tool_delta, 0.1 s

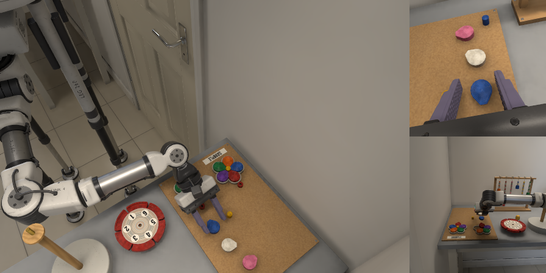R 8 821 308, 46 68 -57, -78 0 -63, 50. Base. Camera 867, -2 81 59, 100 2 0

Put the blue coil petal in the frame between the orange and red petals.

R497500502500500500500
